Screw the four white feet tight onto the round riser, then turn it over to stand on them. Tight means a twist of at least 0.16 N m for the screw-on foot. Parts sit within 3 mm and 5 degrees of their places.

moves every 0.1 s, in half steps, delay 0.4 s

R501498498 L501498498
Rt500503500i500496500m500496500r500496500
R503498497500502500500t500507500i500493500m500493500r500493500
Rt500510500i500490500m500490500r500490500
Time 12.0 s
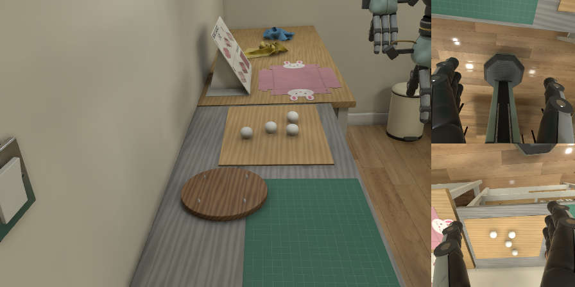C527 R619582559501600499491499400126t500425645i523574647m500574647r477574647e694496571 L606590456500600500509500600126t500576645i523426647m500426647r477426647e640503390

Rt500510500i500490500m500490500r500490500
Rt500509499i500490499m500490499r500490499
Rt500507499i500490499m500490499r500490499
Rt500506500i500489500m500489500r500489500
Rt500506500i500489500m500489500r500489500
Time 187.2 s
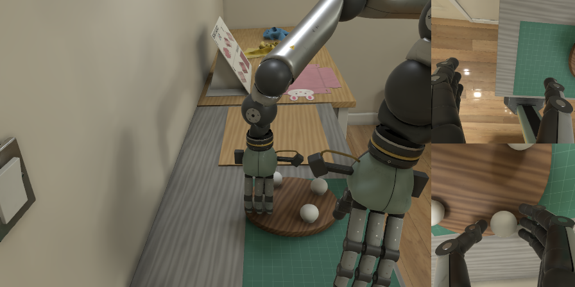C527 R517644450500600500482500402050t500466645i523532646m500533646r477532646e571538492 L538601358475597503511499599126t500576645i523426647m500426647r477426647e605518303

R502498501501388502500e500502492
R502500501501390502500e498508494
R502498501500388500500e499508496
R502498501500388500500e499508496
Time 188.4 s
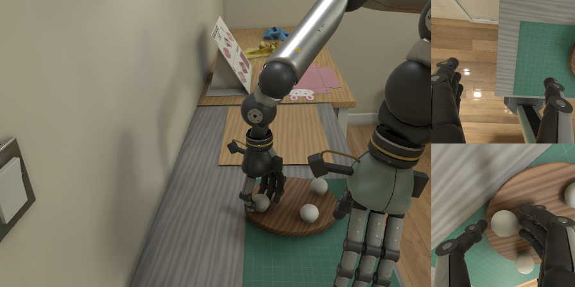C527 R517644449500600500559500581049t500466645i523532646m500532646r477532646e572532488 L538601358475597503511499599126t500576645i523426647m500426647r477426647e605517303

R503498503501406502500
R503498503501448502500
R502498501500486500500
hold
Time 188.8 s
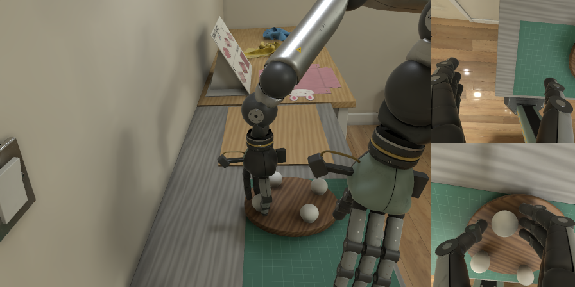C527 R517644449500600500487500599049t500466645i523532646m500532646r477532646e572531487 L538601358475597503511499599126t500576645i523426647m500426647r477426647e605518303

hold
R502498501500502500500t500502500i500498500m500497500r500498500
R502498501500504500500t500506500i500494500m500494500r500494500e497516503
Rt500509500i500491500m500491500r500491500e497516503
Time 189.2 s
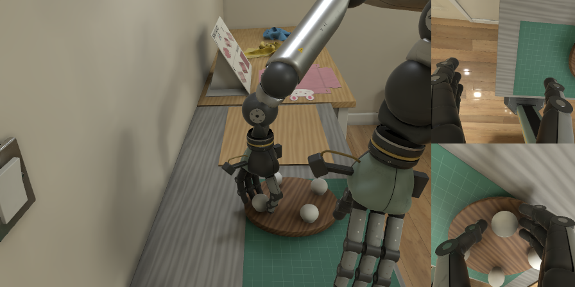C527 R517644449500600500446500584049t500466645i523532646m500532646r477532646e572529487 L538601358475597503511499599126t500576645i523426647m500426647r477426647e605517303

R503498503500504500500t500505500i500496500m500501500r500496500
R502498501500504500500t500505500i500496500m500501499r500496500e497516505
R502498501500508500500t500501500i500501500m500498499r500501500
R501498504500526500500t500510497i500495499m500492498r500496499e496524507
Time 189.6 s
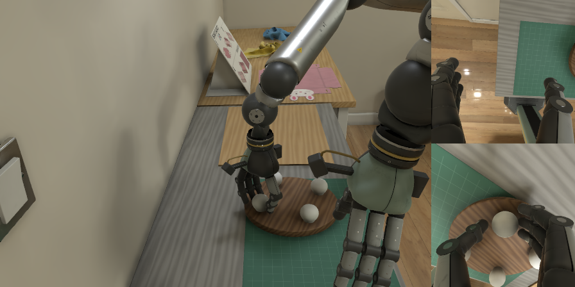C527 R517644449500600500447500585045t500468645i523531646m500531647r477531646e572530487 L538601358475597503511499599126t500576645i523426647m500426647r477426647e605517303

R501498502500548500500t500518494i500492498m500487498r500492498e494538514
R501500502500580500500t500514495i500493498m500490498r500493498
R499500502500606500500t500513496i500495499m500488498r500495499
R499500502500614500500t500514495i500497499m500486497r500496499
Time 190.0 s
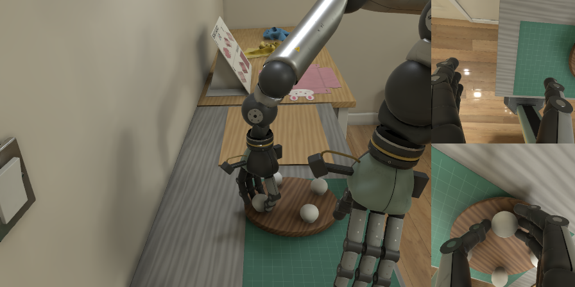C527 R517644449500600500453500588039t500473645i523525646m500530646r477525646e572533489 L538601358475597503511499599126t500576645i523426647m500426647r477426647e605518303

R499500504498614501500t500516495i500497500m500484497r500495499
R499500504498618501500t500517494i500496499m500483496r500494499
R500500506500616500500t500519493i500495499m500482496r500493498
R500500508499620498500t500517494i500496499r500493499e501524496
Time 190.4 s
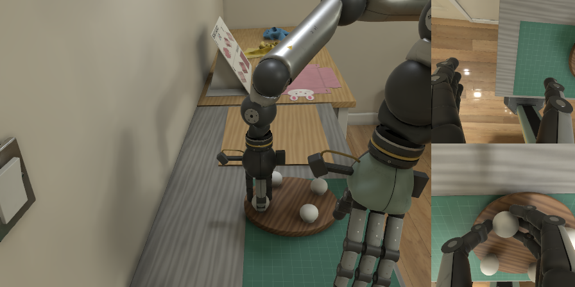C527 R517644449500600500504500600036t500477644i523518644m500530646r477521645e571540491 L538601358475597503511499599126t500576645i523426647m500426647r477426647e605517303

R502500508498620501500i500497500r500494499
R502500508498616501500t500515495i500498500m500483497r500495499e500516506
R504500507500614500500t500513496i500499500m500484497r500496499e501512498
R506500506500614500500t500512496e500506500
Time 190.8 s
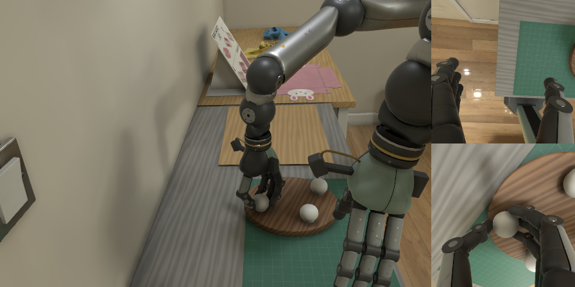C527 R516644449500600500585500552035t500477644i523516644m500530646r477520645e570546493 L538601358475597503511499599126t500576645i523426647m500426647r477426647e605517303

R506500505498612501500t500511497i500500499m500485497r500497499e499504502
R506500505498614501500m500486497r500498499e499506502
R507500504500614500500t500510497e502506499
R507500502500612500500i500500501e498502494
